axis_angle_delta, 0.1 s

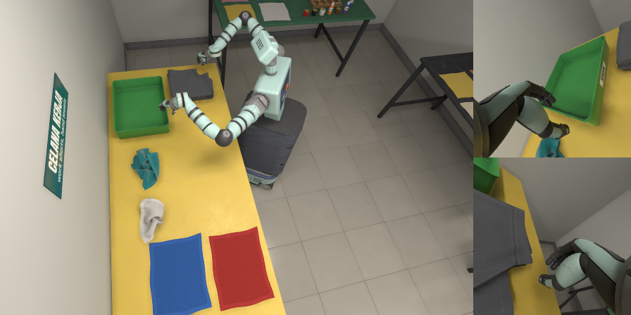R 586 -154 112, 9 -3 -100, 95 -31 10, 20, tips 13 23 104, 18 56 106, 3 56 105. L 545 416 242, 9 -1 -100, -99 5 -9, 46, tips 13 -10 104, 18 -68 105, 4 -69 106. Base. Camera -51 1287 1532, 9 -49 -87, -94 -33 9

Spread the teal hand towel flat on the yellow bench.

right position: -0.3 0.2 1.5; rotation: 0.33 0.56 0.76 1.0; gripper: 2.0; thumb: 0.0 0.0 0.0; index: 0.0 0.0 0.0; middle: 0.0 0.0 0.0
left position: 0.0 0.2 0.0; rotation: 0.19 0.00 0.98 0.5; gripper: 4.6; thumb: 0.0 0.1 0.0; index: 0.0 0.0 0.0
base: 0.0 0.0 0.0
